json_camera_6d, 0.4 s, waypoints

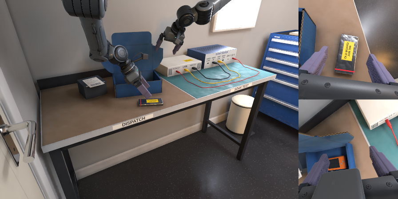R 90 -271 967, -34 49 80, 94 11 33, 94. L -11 -42 837, 58 69 43, 8 48 -88, 88. Base. Camera 434, -1 -88 -48
{"right": {"position": [0.090, -0.271, 0.967], "rotation": [-0.069, -0.866, 0.495, 0.937, 0.115, 0.331], "gripper": 0.094}, "left": {"position": [-0.011, -0.042, 0.837], "rotation": [0.809, -0.546, -0.221, 0.083, 0.477, -0.875], "gripper": 0.088}, "base": [0.000, 0.000, 0.000]}

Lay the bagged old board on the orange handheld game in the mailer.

{"right": {"position": [0.090, -0.271, 0.967], "rotation": [-0.069, -0.866, 0.495, 0.937, 0.114, 0.331], "gripper": 0.094}, "left": {"position": [0.007, -0.004, 0.858], "rotation": [0.810, -0.541, -0.227, 0.074, 0.478, -0.875], "gripper": 0.088}, "base": [0.000, 0.000, 0.000]}
